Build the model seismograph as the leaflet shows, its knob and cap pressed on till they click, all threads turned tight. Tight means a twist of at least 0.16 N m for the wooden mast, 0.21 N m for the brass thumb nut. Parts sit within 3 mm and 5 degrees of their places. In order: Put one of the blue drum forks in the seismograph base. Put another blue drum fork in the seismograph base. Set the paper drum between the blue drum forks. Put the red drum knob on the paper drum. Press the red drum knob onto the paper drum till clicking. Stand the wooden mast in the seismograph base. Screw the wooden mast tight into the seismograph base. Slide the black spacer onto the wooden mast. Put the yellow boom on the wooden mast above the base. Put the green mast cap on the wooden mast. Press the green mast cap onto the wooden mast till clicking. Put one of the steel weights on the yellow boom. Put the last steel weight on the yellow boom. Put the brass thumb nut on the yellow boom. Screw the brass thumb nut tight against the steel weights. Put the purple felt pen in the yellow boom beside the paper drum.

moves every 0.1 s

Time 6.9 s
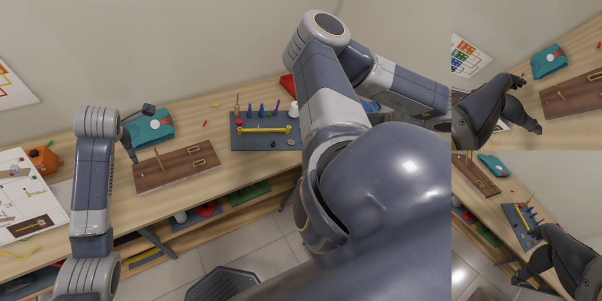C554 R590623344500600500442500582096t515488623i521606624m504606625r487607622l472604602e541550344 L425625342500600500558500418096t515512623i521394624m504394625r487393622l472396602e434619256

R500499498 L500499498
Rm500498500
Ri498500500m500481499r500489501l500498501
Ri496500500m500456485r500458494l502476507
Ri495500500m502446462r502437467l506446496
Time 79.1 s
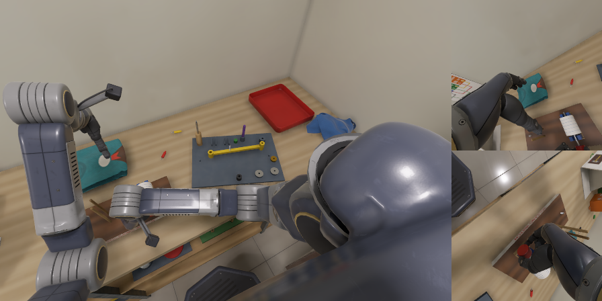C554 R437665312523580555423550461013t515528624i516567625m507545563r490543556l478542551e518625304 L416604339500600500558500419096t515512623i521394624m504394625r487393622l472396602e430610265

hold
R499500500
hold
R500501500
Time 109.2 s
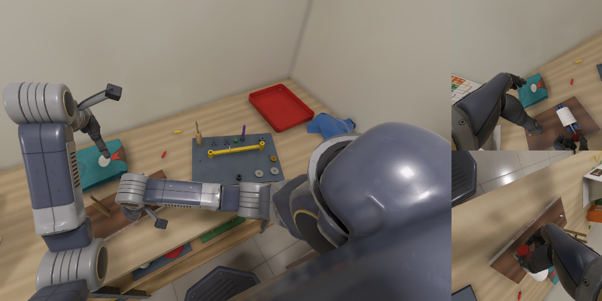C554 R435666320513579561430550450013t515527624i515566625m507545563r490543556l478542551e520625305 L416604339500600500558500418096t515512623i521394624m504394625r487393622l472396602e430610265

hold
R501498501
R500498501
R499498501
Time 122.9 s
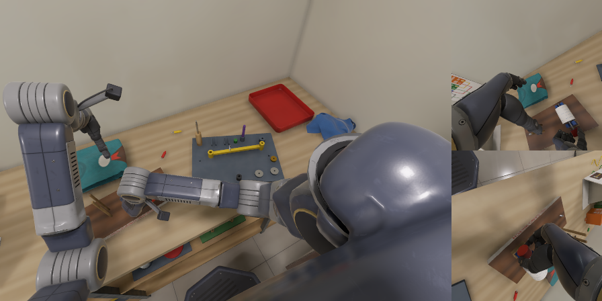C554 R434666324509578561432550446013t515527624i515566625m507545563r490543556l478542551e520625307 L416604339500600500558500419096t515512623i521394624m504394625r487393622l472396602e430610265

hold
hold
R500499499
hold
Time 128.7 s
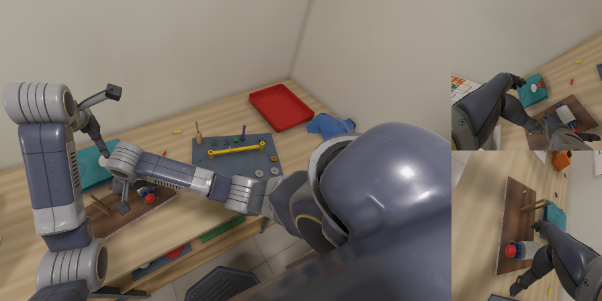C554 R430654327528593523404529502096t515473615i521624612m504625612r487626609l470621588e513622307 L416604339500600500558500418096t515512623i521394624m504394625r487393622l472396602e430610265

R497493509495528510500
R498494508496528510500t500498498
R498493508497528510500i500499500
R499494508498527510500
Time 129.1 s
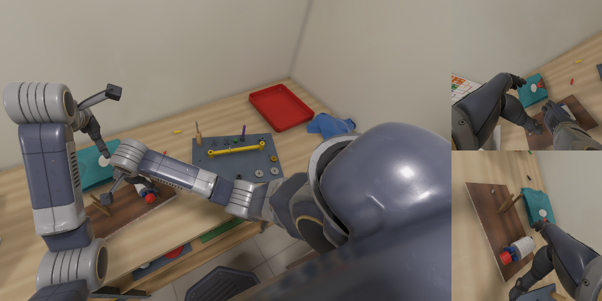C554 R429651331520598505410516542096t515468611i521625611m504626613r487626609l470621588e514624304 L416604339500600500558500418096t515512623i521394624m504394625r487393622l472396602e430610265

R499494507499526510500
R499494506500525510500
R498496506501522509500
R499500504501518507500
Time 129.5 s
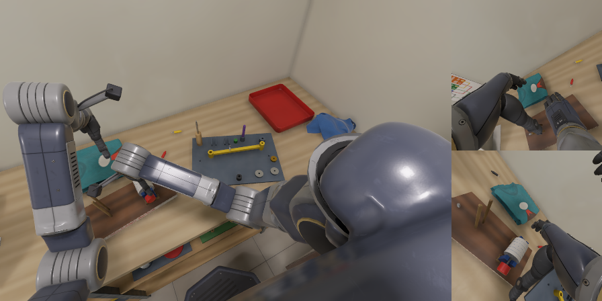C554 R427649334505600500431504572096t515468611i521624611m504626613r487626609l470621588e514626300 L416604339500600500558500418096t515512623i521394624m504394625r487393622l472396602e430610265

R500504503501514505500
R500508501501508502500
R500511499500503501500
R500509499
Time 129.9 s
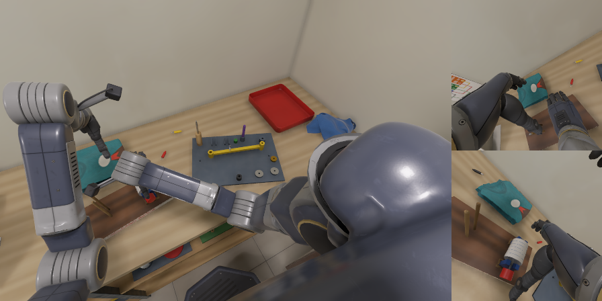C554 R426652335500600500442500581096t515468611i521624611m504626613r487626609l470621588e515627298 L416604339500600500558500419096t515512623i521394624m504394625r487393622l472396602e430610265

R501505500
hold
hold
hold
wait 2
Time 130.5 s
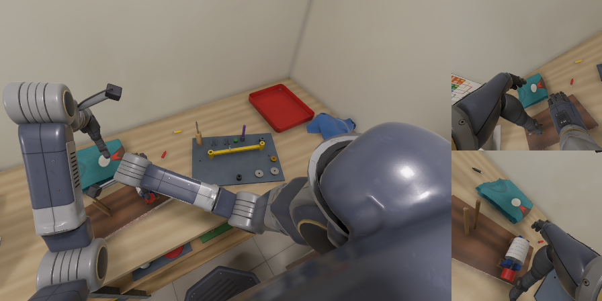C554 R427654335500600500442501581096t515468611i521624611m504626613r487626609l470621588e516627298 L416604339500600500558500418096t515512623i521394624m504394625r487393622l472396602e430610265

R500508499
R500516500
R501522500e505501500
R501523499
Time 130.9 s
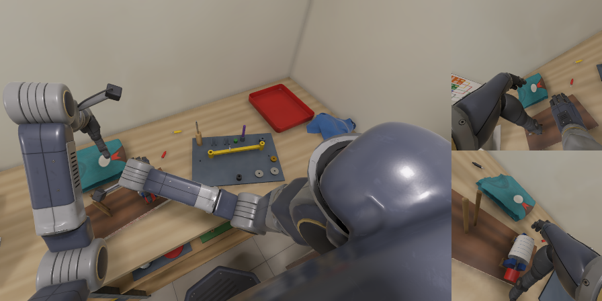C554 R426662335500600499442501581096t515468611i521624611m504626613r487626609l470621588e517628297 L416604339500600500558500418096t515512623i521394624m504394625r487393622l472396602e430610265

R501519499
R501512499
R501506499
hold
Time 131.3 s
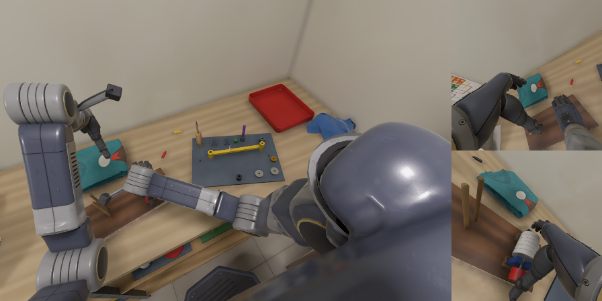C554 R427667335500600499442501581096t515468611i521624611m504626613r487626609l470621588e518628296 L416604339500600500558500419096t515512623i521394624m504394625r487393622l472396602e430610265

hold
hold
Rt500507505i500493506m500491507r500491506l501495505
Rt500512508i500489508m500487509r500488509l501492508
Ri500488509m500487509r500488508l501492508
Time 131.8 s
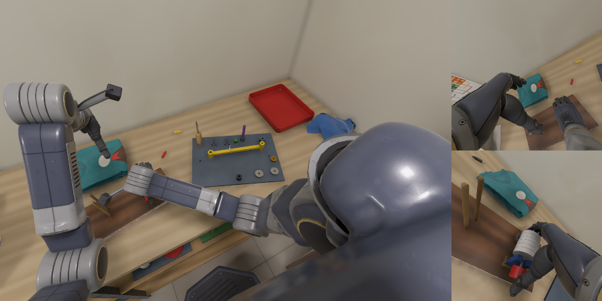C554 R427666335500600499442501581096t515475616i521617618m504616620r487616616l471615594e518628296 L416604339500600500558500419096t515512623i521394624m504394625r487393622l472396602e430610265

Rt500497499i500488508m500487507r500488507l501490508
Rt500496497i500500499m500500499r500497502l500495504
Rt500501500i499501498m500504497
Rt500506502i499497500m500499499r500501500l500499501
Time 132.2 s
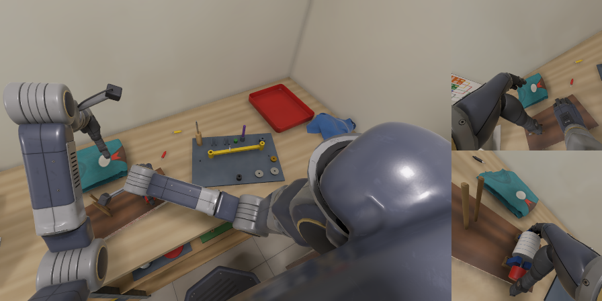C554 R427667335500600499442501581096t515475616i521614619m504613621r487611620l471609599e518628296 L416604339500600500558500418096t515512623i521394624m504394625r487393622l472396602e430610265

Rt500510504i500494503m500495502r500496502l500495503
Rt500509503i500493503m500494502
Rt501508503i500494502r500496501
Rt500507503i499492503m501495502r500497500l500499501
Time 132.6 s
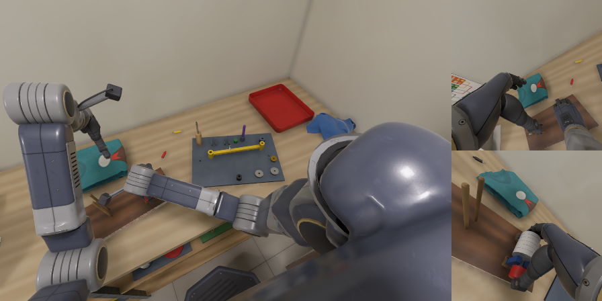C554 R427667335500600500442500581096t515483619i522610621m503609623r487606622l472604602e518628296 L416604339500600500558500418096t515512623i521394624m504394625r487393622l472396602e430610265

Rt500507503i498491504m501494502
Rt500508503i498490504m501493502r500499500l501498501
Rt500509502i498488504r500499500
Rt500510502i498487504m501493501
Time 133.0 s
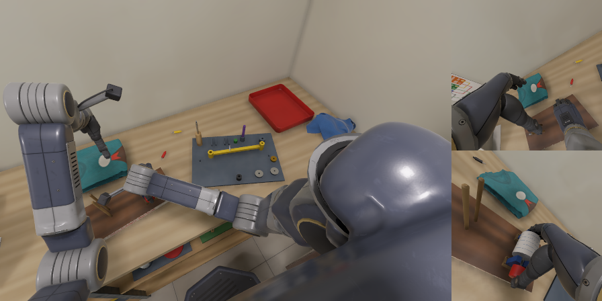C554 R426666335500600499441501581096t515484620i522611621m503608624r487604621l472602603e518628297 L416604339500600500558500418096t515512623i521394624m504394625r487393622l472396602e430610265

Rt500511502i497486504m501492501
Rt500511503i497485505
Rt500512503
Rt500513503i497485504m502491501
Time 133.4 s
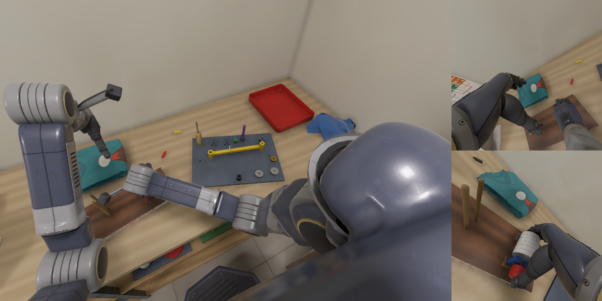C554 R426666335500600499441501581096t515484621i522611622m503607624r487604621l472602603e518628297 L416604339500600500558500419096t515512623i521394624m504394625r487393622l472396602e430610265

Rt500515503i497484504
Rt500516503i497484504
Rt500517503i497484504m502490501
Ri497483505m502490502
Rt500518504i497482505m502489502
Rt500519504i497481505
Rt500521504i497480505
Rt500522504m502489501
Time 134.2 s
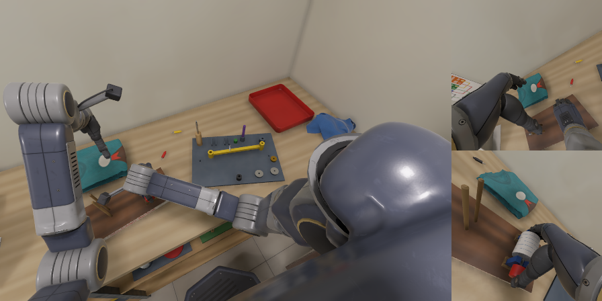C554 R426666335500600499441501581096t515485621i522609622m504607625r487604621l472602603e518628297 L416604339500600500558500419096t515512623i521394624m504394625r487393622l472396602e430610265

Rt500524504i497480505
Rt500524504i497479505m502488501
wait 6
Ri496478505
Rt500523504
hold
Rm503487502
hold
hold
R501502499m503487501
hold
hold
hold
Rt500522504
hold
hold
hold
hold
Ri496478505
hold
hold
R500499499
hold
hold
R501500499
Rt499516503i497483504m502490501
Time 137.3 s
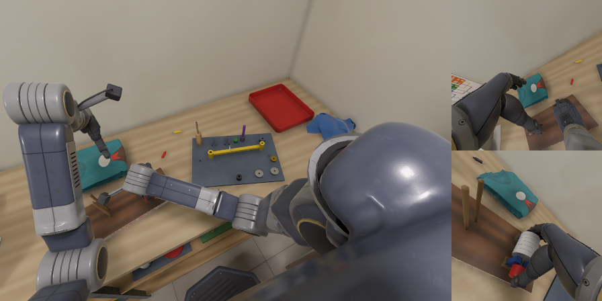C554 R426666335500600499441501581096t515485621i522609622m504607625r487604621l472602603e518628297 L416604339500600500558500418096t515512623i521394624m504394625r487393622l472396602e430610265

Rt500505502i499494502m501497501
Rt500499500i500501500m500501500r500501500l500501499
Rt500498499i500502499m500502499r500503500l500502499
Rt500498498i499503498m500503498r500504500l500504498
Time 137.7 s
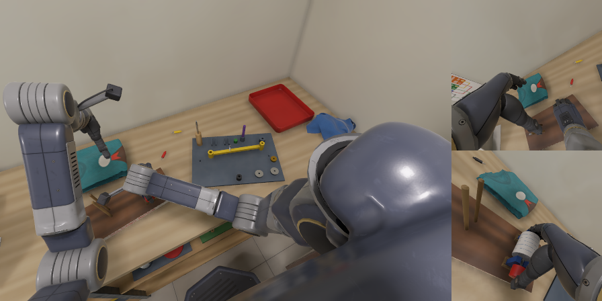C554 R426666335500600499442501581096t515482620i523612621m503609625r487605621l472603603e518628297 L416604339500600500558500418096t515512623i521394624m504394625r487393622l472396602e430610265

Rt499497498i499503498m500504497r500504499l500505497
Rt503489493i498509493m501512491r500516490l500510493
Rt503485490i498514488m501518486r500519486l499513489
Rt500489491i500513489m501511491
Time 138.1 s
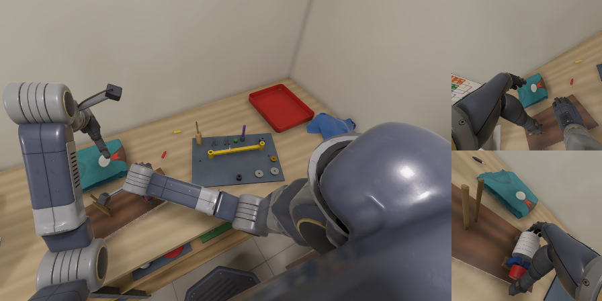C554 R426666335500600499442501581096t517471614i521621614m504621615r487621613l472613596e518628296 L416604339500600500558500418096t515512623i521394624m504394625r487393622l472396602e430610265

Rt498496495i500507494m500508494r500508493l498510490
Rt498499498i500502499m500503498
hold
Rl499502498
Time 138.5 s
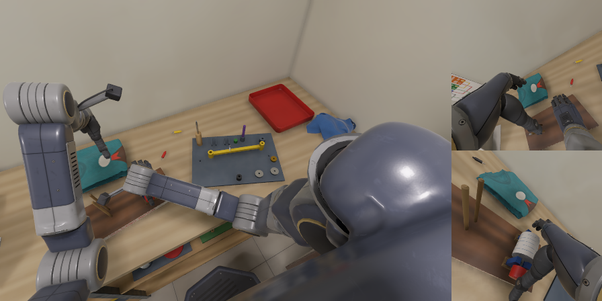C554 R426666335500600500442500581096t515466608i521628609m504628610r487629606l470623586e518628296 L416604339500600500558500419096t515512623i521394624m504394625r487393622l472396602e430610265

hold
hold
R503503499
R505506499
R506507499
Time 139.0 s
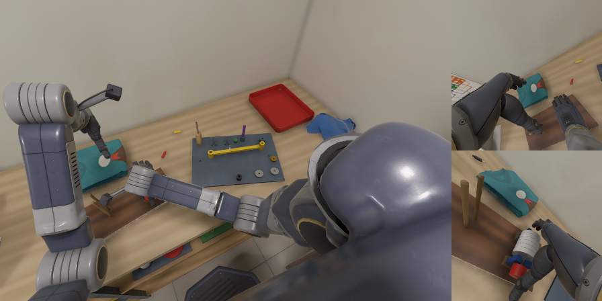C554 R427667335500600499442501581096t515466608i521628609m504628610r487629606l469624585e519629296 L416604339500600500558500418096t515512623i521394624m504394625r487393622l472396602e430610265

R506505499
R506503497
R505502495
R505501494
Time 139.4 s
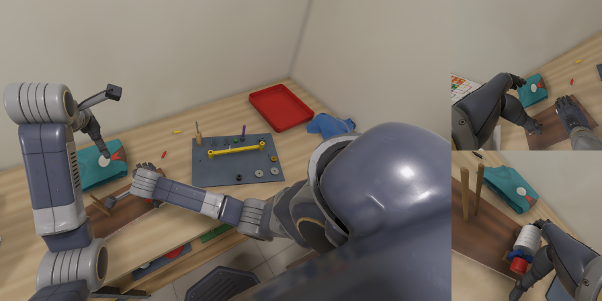C554 R430669334500600500442500581096t515466608i521628609m504628610r487629606l469624585e521630294 L416604339500600500558500418096t515512623i521394624m504394625r487393622l472396602e430610265

R504500494
hold
hold
R499500501
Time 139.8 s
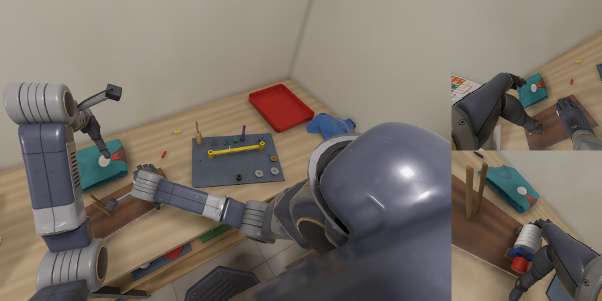C554 R431670333500600500442500581096t515466608i521628608m504628610r487629606l469624585e522630293 L416604339500600500558500418096t515512623i521394624m504394625r487393622l472396602e430610265

R498499503
R497499504
R498500503
R499499501
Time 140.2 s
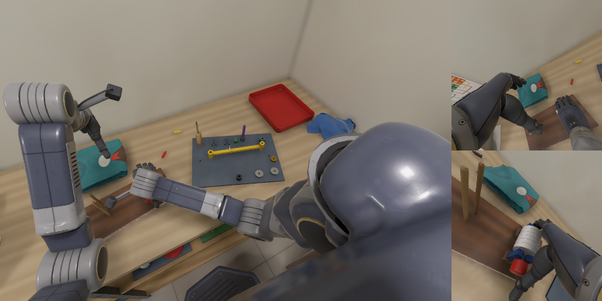C554 R429670334500600499442501581096t515466608i521628609m504628610r487629606l469624585e521630294 L416604339500600500558500419096t515512623i521394624m504394625r487393622l472396602e430610265

hold
hold
hold
hold
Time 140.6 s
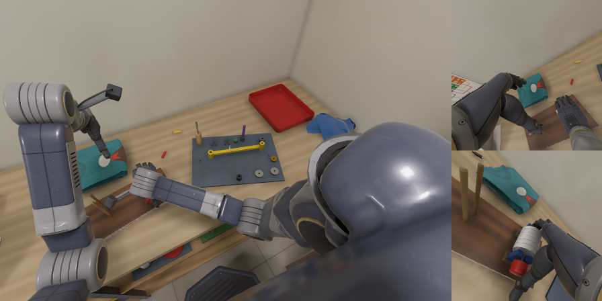C554 R429669335500600500442501581096t515466608i521628609m504628610r487629606l469624585e521629294 L416604339500600500558500418096t515512623i521394624m504394625r487393622l472396602e430610265

hold
hold
R500493500
R500485500
R501478499
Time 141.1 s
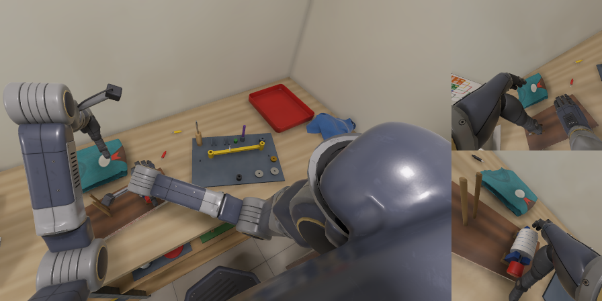C554 R429665335500600500442500581096t515466608i521628609m504628610r487629606l469624585e520629295 L416604339500600500558500418096t515512623i521394624m504394625r487393622l472396602e430610265

R501474499
R501474499
R500479499
R500488499
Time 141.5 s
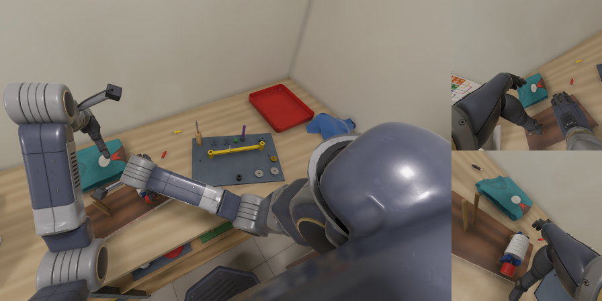C554 R429655335500600500442500581096t515466608i521628609m504628610r487629606l469624585e518628297 L416604339500600500558500418096t515512623i521394624m504394625r487393622l472396602e430610265

hold
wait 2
Ri500499501
Rt500504505i501494506m500497503r500491505l500499502
Rt501511510i502487512m501490509r500458510l501482514
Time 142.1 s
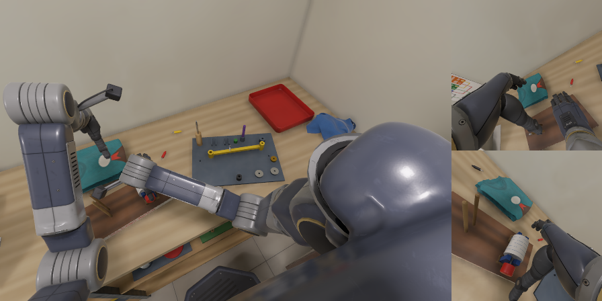C554 R429655335500600500442501581096t515468611i521625613m504627612r487622610l470622587e518628297 L416604339500600500558500418096t515512623i521394624m504394625r487393622l472396602e430610265

Rt500517512i503484512m502487511r501422486l506441517
Rt501517510i502485509m502486510r502428463l509422488
Ri501489505m501487507r506461457l508441459
Rt500506502r503490474
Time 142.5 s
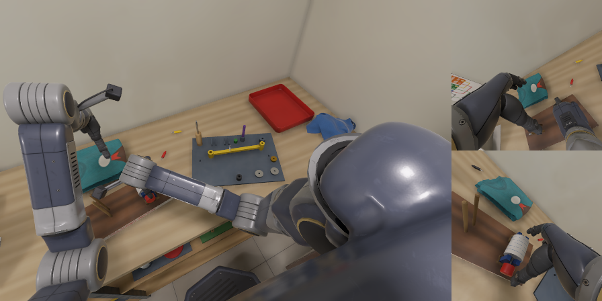C554 R429655335500600500442501581096t516487623i524607624m506609624r490541574l478539570e518628297 L416604339500600500558500418096t515512623i521394624m504394625r487393622l472396602e430610265

Rr500498491l502497483
Rr500500495l501500495
R501496499t499513501i500492501m500491500l500500497
R501490499t499517501i500488501m500487500
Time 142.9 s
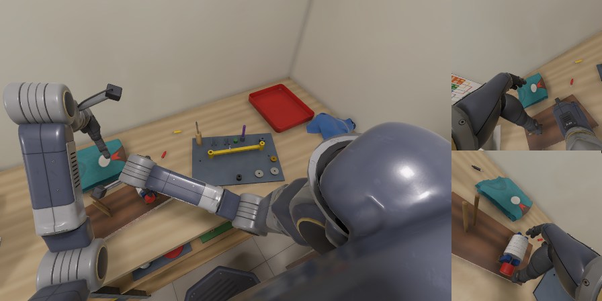C554 R429654335500600500442501581090t515496624i524600626m506601625r490540567l479539560e518628297 L416604339500600500558500418096t515512623i521394624m504394625r487393622l472396602e430610265

R500490500t500515501i500487500m500487500r500500499
R500495499t500514500i500489500m500488500
Rt500514500i500488500m500488500
Rt500507500i500488500m500488500
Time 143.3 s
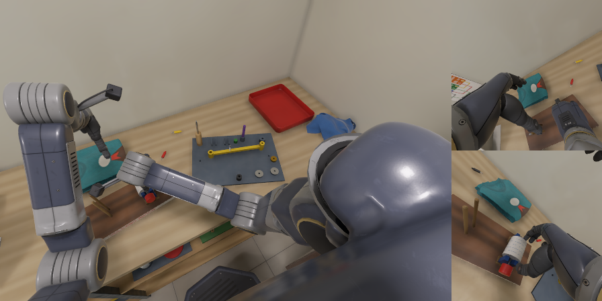C554 R429652335500600500442500581055t515514624i524584625m506585625r490540566l478539560e517628298 L416604339500600500558500418096t515512623i521394624m504394625r487393622l472396602e430610265

Rt500504500i500490500m500490500
Rt500502500i500495500m500495500
R502499501t501500500i500499500m501500500
R503498505t501509499i500496499m500496499r500500498l500501499
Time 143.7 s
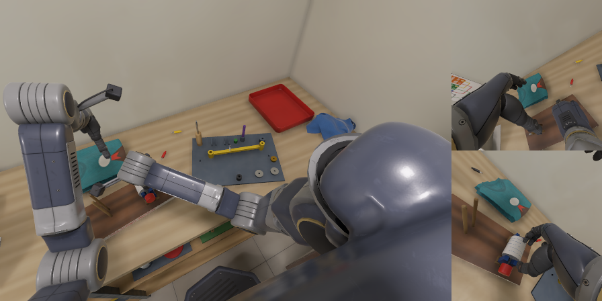C554 R430652335500600500442501581047t515516624i524577625m506578625r490540566l478539560e517628298 L416604339500600500558500418096t515512623i521394624m504394625r487393622l472396602e430610265

R505496509499500500500t500501500i500499500m500498500r500501500l500501500e501498507
R508494514t500507500i500496500m500496500r500500499l501500499e502497511
R512492519498500499500t499497501i500502501m500501501r500500501l501500500e503496512
R515491522497500500500i500502500e504496513
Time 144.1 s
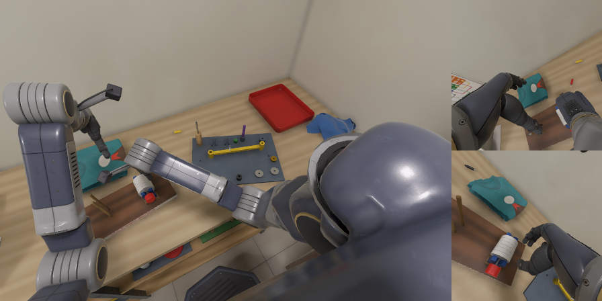C554 R433649343501600497442503581040t515520625i524575626m506576625r490540566l479539559e519627301 L416604339500600500558500418096t515512623i521394624m504394625r487393622l472396602e430610265

R518489526498500500500i500502500e507495515
R522487529498499500500e509494517
R525485531497499500500e511494518
R530485533497499501500e514493519
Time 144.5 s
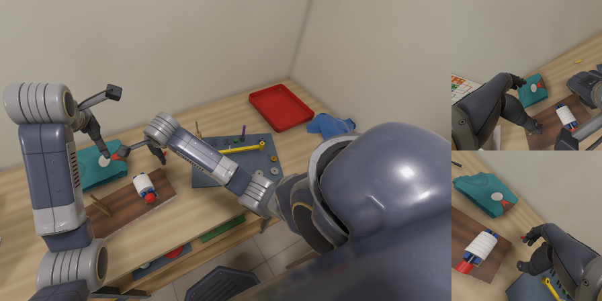C554 R443644356501600493441506580044t515518625i524576625m506577626r490540566l479539559e523625308 L416604339500600500558500418096t515512623i521394624m504394625r487393622l472396602e430610265

R534483534498498501500e518492519
R539482533498498501500e521492519
R544481532499498501500e525491518
R547480530500497501500e528490517
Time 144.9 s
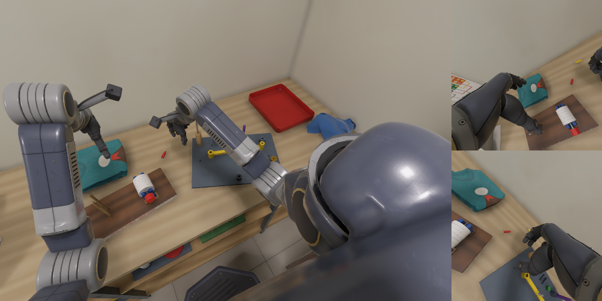C554 R461636371499600491438507578044t515518625i524576625m506577626r490540566l479539559e533621316 L416604339500600500558500418096t515512623i521394624m504394625r487393622l472396602e430610265

R551480528500496501500e530490515
R553480524500496500500e532489512
R555480520501496500500e535488509
R556481515501495501500e536489505
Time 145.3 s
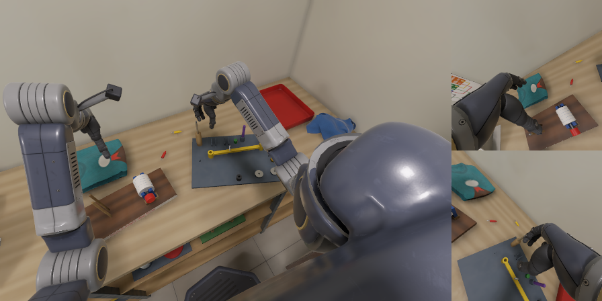C554 R485627382499600492433505574044t515518625i524576625m506577626r490540566l479539559e547617320 L416604339500600500558500418096t515512623i521394624m504394625r487393622l472396602e430610264

R556481511502495501500e536489501
R555482506502496500500e536488498
R553483502502496499500e535488496
R550485499502495500500e533489493
